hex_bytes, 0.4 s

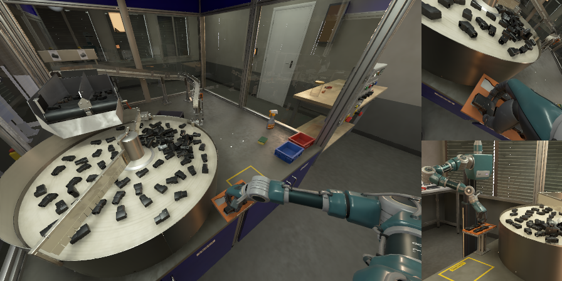R 102 631 342, 1 99 -14, -56 12 82, 31, tips 15 24 124, 24 70 125, 6 70 125, -10 43 56, -22 42 51. Base. Camera 1538, 0 60 80, 100 0 0

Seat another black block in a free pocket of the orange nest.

7FE8068227F57FC80ED55800800800800800800800800800800800800800800800800800800
